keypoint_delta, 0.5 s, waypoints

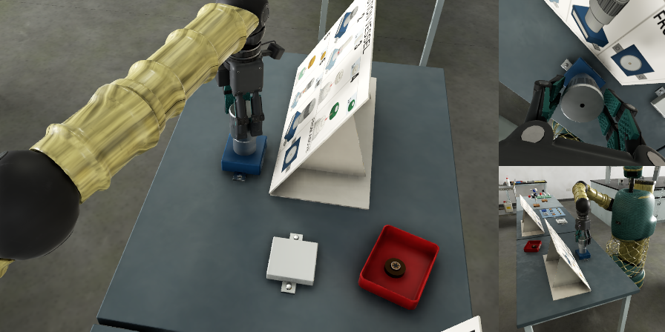R -14 681 790, -1 100 0, 29 0 -96, 68. Base. Camera 794, 0 72 70, 100 0 0

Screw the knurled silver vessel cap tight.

R500499500440499439559500559 B500500500
